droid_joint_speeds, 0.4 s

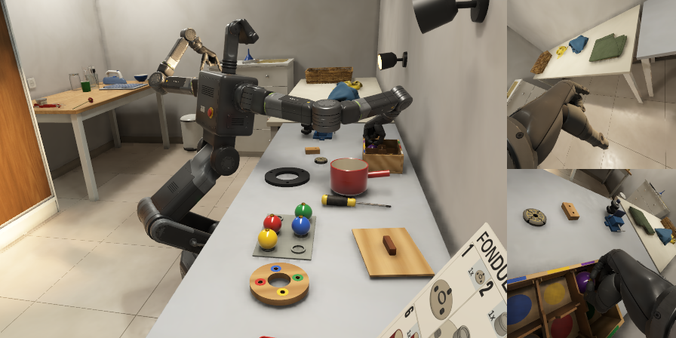R joints 83 72 -66 71 118 -96 -91, 460 -465 835, 1 -4 -100, -4 100 -4, 0, tips 18 34 107, 19 55 108, 7 44 67, -10 42 60, -22 41 55. L joints 102 127 -40 110 117 -101 -5, 175 520 1082, 0 0 -100, -100 0 0, 72, tips 14 12 123, 16 -106 124, 6 -43 74, -10 -40 66, -21 -39 60. Torso joints 168. Base. Camera -615 -1561 1316, 41 84 -35, 89 -46 -5

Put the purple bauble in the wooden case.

[0.01, 0.00, 0.01, -0.01, 0.00, -0.02, 0.01, 0.98, -0.001, -0.009, 0.004, -0.001, 0.009, 0.002, 0.000, 0.000, 0.000, 0.000, 0.000, 0.000, 0.000, 0.000, 0.000, -0.01, -0.08, -0.02, 0.35, 0.07, 0.19, 0.27, 0.51, 0.001, -0.048, -0.010, 0.000, 0.038, 0.003, 0.000, 0.000, 0.000, 0.000, 0.000, 0.000, 0.000, 0.000, 0.000, 0.000, 0.000, 0.000, 0.000]
